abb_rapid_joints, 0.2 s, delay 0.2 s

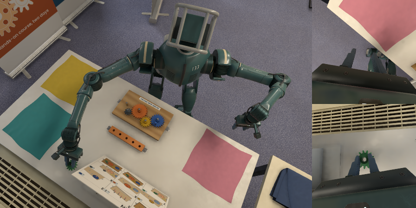R joints 89 56 -87 52 -98 59 13, 646 -545 863, 52 -13 -84, -26 -97 -1, 24. L joints 112 71 -94 113 -76 103 43, 388 333 945, 1 0 -100, 1 -100 0, 48. Torso joints 259. Base. Camera 776 -151 1955, -43 2 -90, -8 100 6
T_ROB_R: MoveAbsJ [89.1,56.2,-87.4,52.0,-97.9,59.0,12.5], vmax, fine, tool0;
T_ROB_R: g_MoveTo 23.9;
T_ROB_L: MoveAbsJ [112.5,71.4,-93.6,112.6,-76.5,103.1,42.9], vmax, fine, tool0;
T_ROB_L: g_MoveTo 47.6;
Set_torso [259.3];
Set_base [0.0,0.0,0.0];

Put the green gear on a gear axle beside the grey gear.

T_ROB_R: MoveAbsJ [93.8,65.5,-87.6,70.6,-101.7,65.2,21.6], vmax, fine, tool0;
T_ROB_R: g_MoveTo 0.5;
T_ROB_L: MoveAbsJ [111.8,71.7,-94.0,113.1,-77.1,102.2,42.9], vmax, fine, tool0;
Set_torso [266.1];
